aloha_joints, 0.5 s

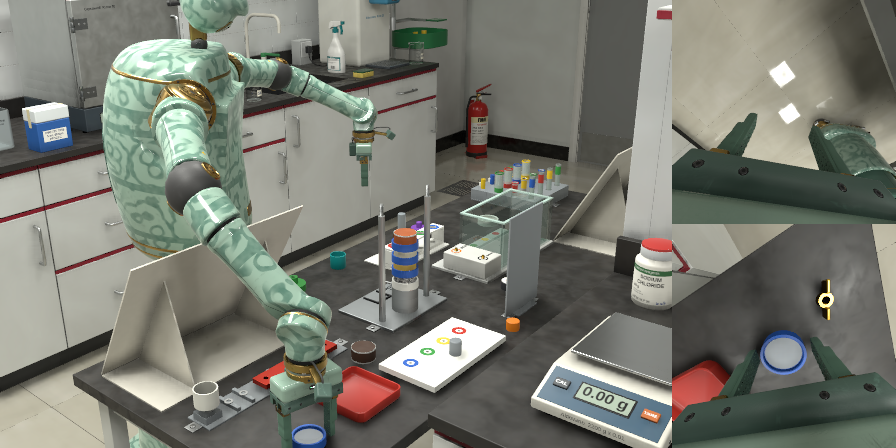R joints 65 77 -104 56 129 -58 41, 322 -674 15, -1 0 -100, -82 -57 0, 72. L joints 73 71 -94 67 114 -73 15, 432 580 68, 1 0 -100, -1 -100 0, 73. Torso joints 341. Base. Camera 411 -1768 794, -3 94 -35, 100 2 -3
[1.281, 1.246, -1.649, 1.167, 1.995, -1.280, 0.254, 0.66, 1.128, 1.348, -1.821, 0.970, 2.255, -1.009, 0.719, 0.65, 0.341, 0.000, 0.000, 0.000]

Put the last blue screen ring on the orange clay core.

[1.281, 1.246, -1.649, 1.167, 1.995, -1.280, 0.254, 0.66, 1.126, 1.349, -1.820, 0.970, 2.257, -1.005, 0.714, 0.39, 0.341, 0.000, 0.000, 0.000]
